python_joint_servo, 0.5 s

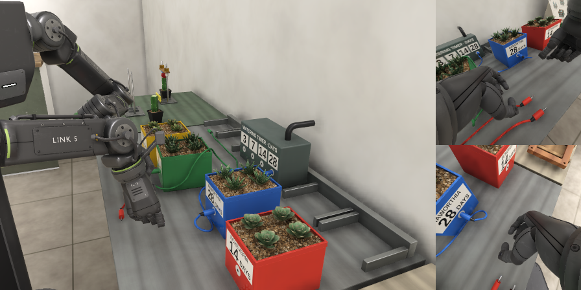R joints 75 17 -98 88 60 -66 135, 518 51 888, -11 61 -79, 61 -58 -53, 11, tips 14 23 91, 15 56 91, 5 37 63, -8 34 55, -18 33 50. L joints 8 46 -46 137 -2 -80 100, 398 135 896, 21 -39 -89, -88 -48 0, 11, tips 15 -23 90, 15 -56 92, 6 -37 62, -8 -34 55, -17 -33 50. Torso joints 772. Base. Camera 871 -468 1300, -36 85 -38, 92 39 1
right.servo_j([1.305, 0.293, -1.717, 1.540, 1.050, -1.143, 2.355])
right.gripper.move(0.011)
right.move_thumb(0.014, 0.023, 0.091)
right.move_index(0.015, 0.056, 0.091)
right.move_middle(0.005, 0.037, 0.063)
right.move_ring(-0.008, 0.034, 0.055)
right.move_little(-0.018, 0.033, 0.050)
left.servo_j([0.133, 0.808, -0.811, 2.398, -0.026, -1.388, 1.743])
left.gripper.move(0.011)
left.move_thumb(0.015, -0.023, 0.090)
left.move_index(0.015, -0.056, 0.092)
left.move_middle(0.006, -0.037, 0.062)
left.move_ring(-0.008, -0.034, 0.055)
left.move_little(-0.017, -0.033, 0.050)
torso.move(0.772)
base.move(0.000, 0.000, 0.000)

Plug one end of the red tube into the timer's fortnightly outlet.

right.servo_j([1.305, 0.293, -1.717, 1.539, 1.050, -1.143, 2.354])
right.gripper.move(0.012)
right.move_thumb(0.015, 0.022, 0.090)
right.move_little(-0.018, 0.033, 0.049)
left.servo_j([-0.149, 0.511, -0.572, 2.315, -0.251, -1.370, 1.557])
left.move_middle(0.005, -0.037, 0.062)
left.move_little(-0.018, -0.033, 0.050)
